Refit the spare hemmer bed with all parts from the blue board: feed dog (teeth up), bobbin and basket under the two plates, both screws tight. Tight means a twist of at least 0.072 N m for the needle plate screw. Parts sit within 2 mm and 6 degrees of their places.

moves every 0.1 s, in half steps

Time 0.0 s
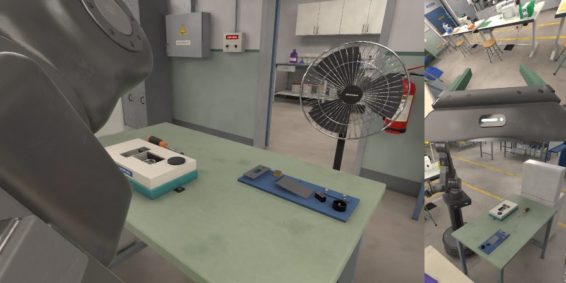C519 R478514238501534406405530510110e427420303

R499500502
B505500505
R499498502 B517500518
B532500536
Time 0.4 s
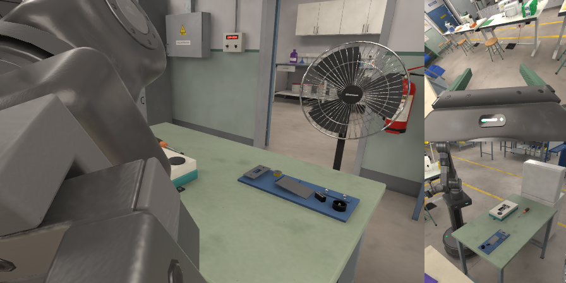C519 R483514244505534406405530506110e430420305

B545501550
B553502559
B556502562
B552502559
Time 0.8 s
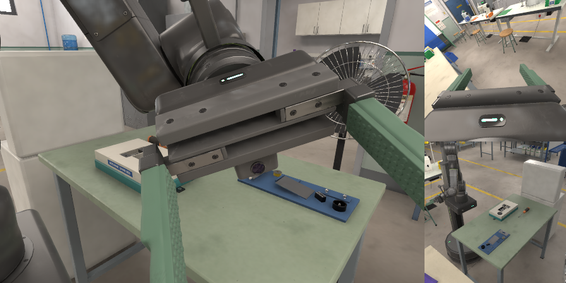C519 R512515277521534408405530489110e446420326

B544502549
B531501535
B515500517
hold
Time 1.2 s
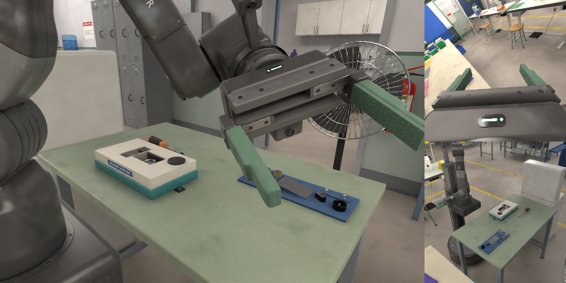C519 R523515295529534410406530481110e455420341

hold
hold
hold
hold
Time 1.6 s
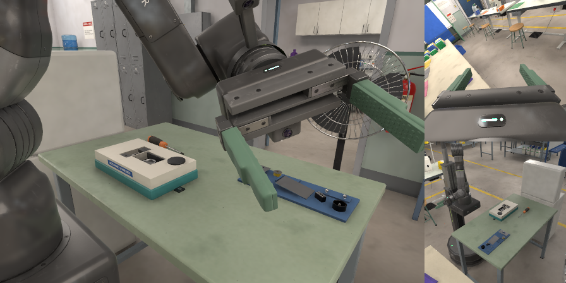C519 R522514294529534411407530481110e455420340

hold
hold
R496506524500498500500
R494516548500496500500
R493524572500490503500
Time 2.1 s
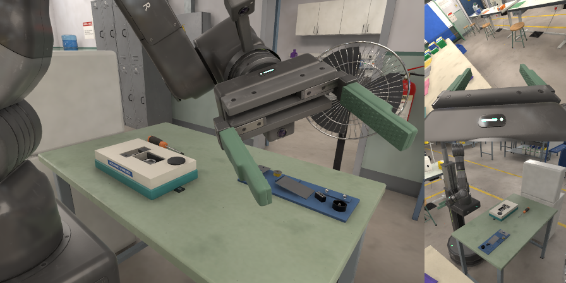C519 R522516299530534411407530480110e456420343

R494528586499484506500
R493530592498476507500
R496530595497470510500
R496532595499466511500
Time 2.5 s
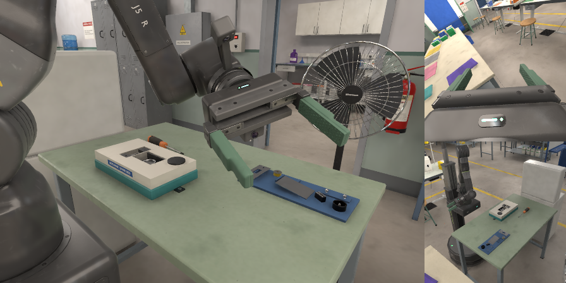C519 R521523319543534417410525464110e457422352

R496532595499466511500
R495532593499466511500
R495532593499466511500
R496532595500466510500
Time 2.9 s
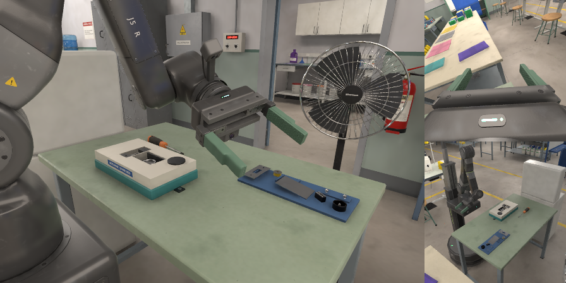C519 R520530340560538429421517441110e457424362

R496532595499466508500
R496532595497466510500
R496532595499466511500
R494532596499466511500
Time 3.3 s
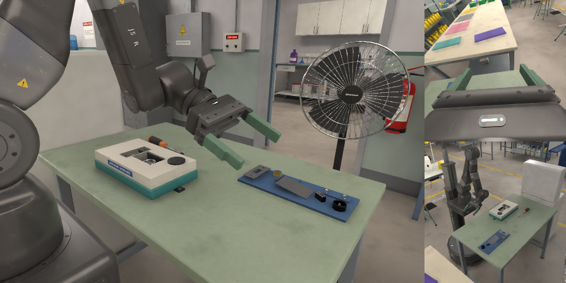C519 R520536358572541444435511425110e456427372

R493532595499466511500
R492532596499466511500
R492532596499466511500
R492532596500466510500
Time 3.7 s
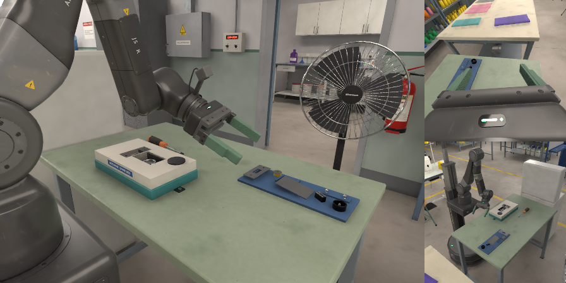C519 R518544382581547465458505409110e455430380

R493532595500466510500
R493532595497466510500
R492530596497466510500
R490530594500468510500
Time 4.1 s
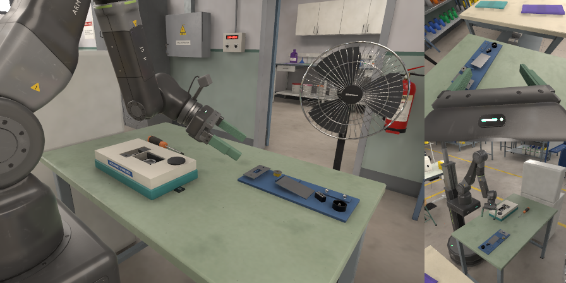C519 R517551403584553485482501402110e456434387

R489530590500470510500
R491528579499478506500
R493522569500486503500
R493518556500492503500
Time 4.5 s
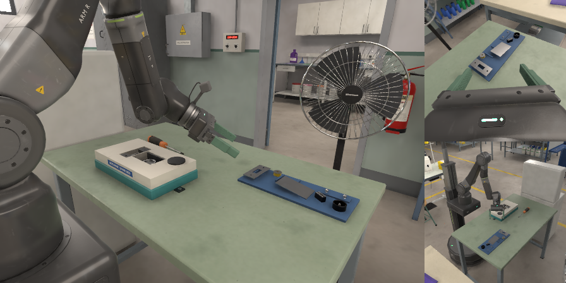C519 R515557421582557499499500400110e456439394

R494512541
R496506521
hold
hold
hold
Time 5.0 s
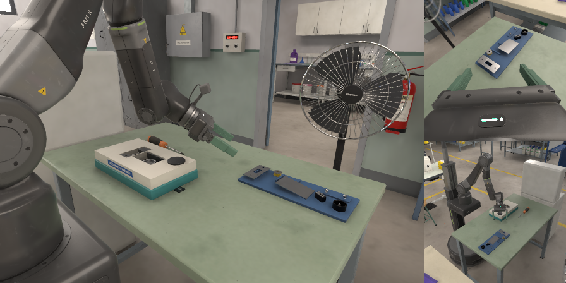C519 R514559427582557500500500400110e455441398

hold
R500498497
R499496496
hold
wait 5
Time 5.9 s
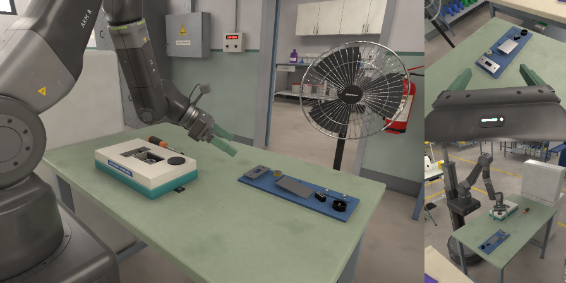C519 R514559427582557500500500400110e455441398

R523492494502500503500
R545486490505500509460
R554484488504492518460
R548484490500480526460
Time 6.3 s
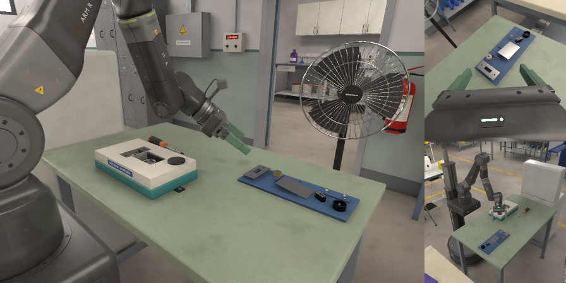C519 R523557425576565504504502400110e459438391

R544484491498474527500
R541486493500472523460
R538488493500470520460
R537486491500468520460
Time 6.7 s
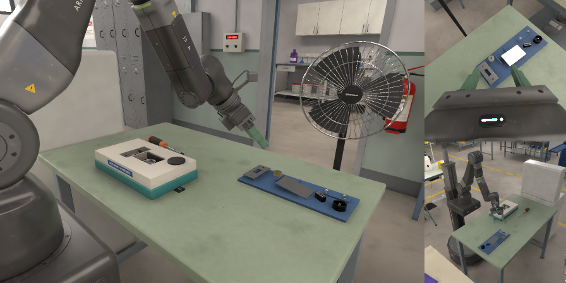C519 R533554424561577519526503403070e465433377

R534486491501468517500
R534486491503466513500
R533486490504464512500
R531484488506464511500
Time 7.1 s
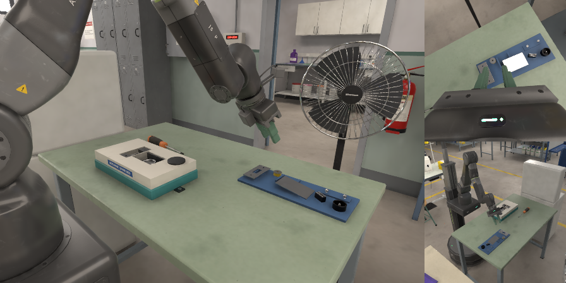C519 R540551422545582534549509413030e470432367

R530484489506464508500
R529484488507464505500
R527484486508464504500
R527484486510464503500
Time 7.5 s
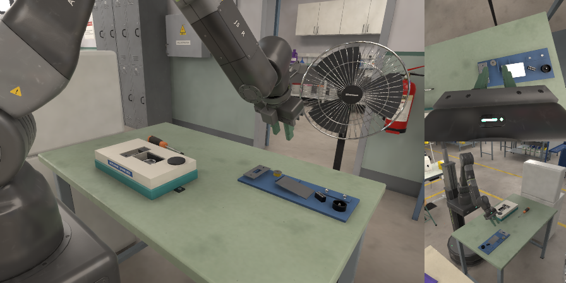C519 R547548419531581549571516431030e476433360

R526484485510464500500
R525484483512464499500
R524484481512464499500
R522484483510464497500
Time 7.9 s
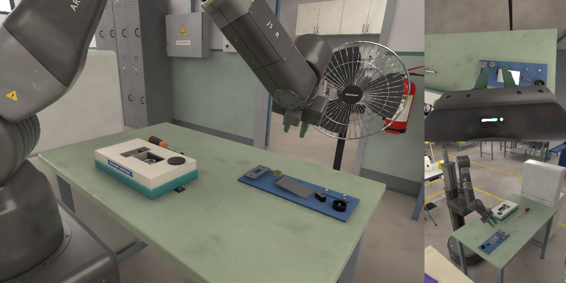C519 R553545415516577562587519454030e483436354

R521484481512466496500
R518486481513466494500
R518484481513466494500
R518484481512466493500
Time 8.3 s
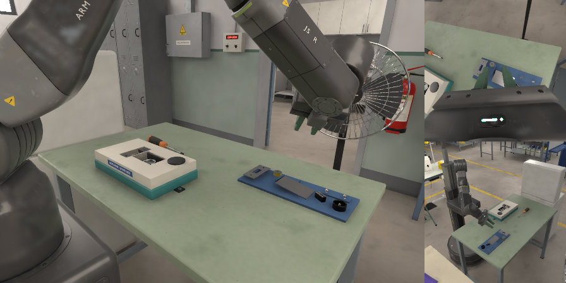C519 R558542411501570571596519480030e490441349

R518484481514466492500
R515486480514466492500
R514486479514466492500
R514484479514466489500
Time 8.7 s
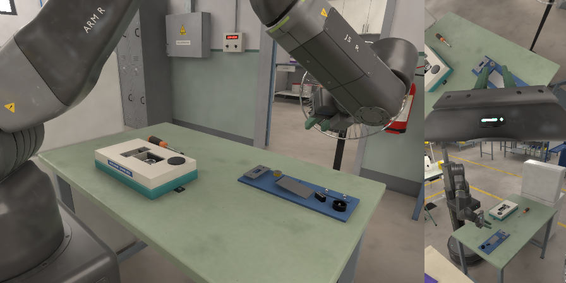C519 R561539407488564576599514504030e498447345

R519484475516468488500
R523482471516470488500
R526482469511480489500
R525484470505490491500
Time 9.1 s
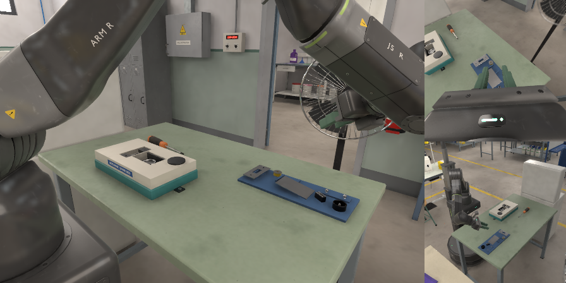C519 R567536400477557579596502527030e504453341

R514490482
hold
hold
hold
R497498500502500499500
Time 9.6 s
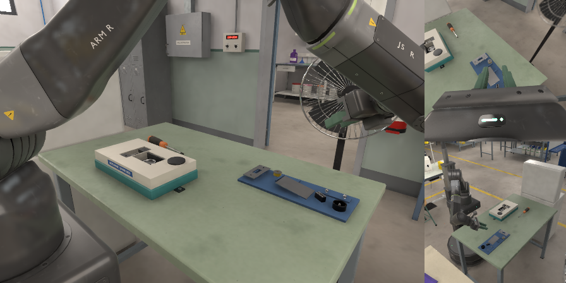C519 R569535399477557579596501527030e505455339

hold
R497504500e500508500
R496516501e500518500
R496528501e500532500
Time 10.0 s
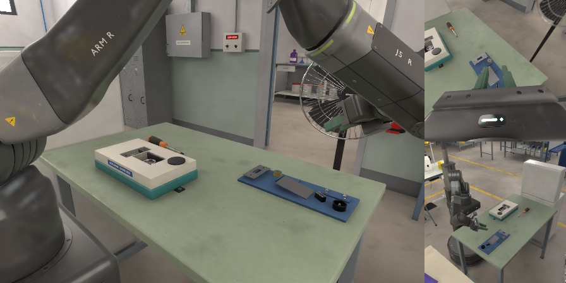C519 R569538399477557579596500527030e505456339

R497538500e500542500
R497548500e503548500
R497552500e506550501
R498546501e503546500
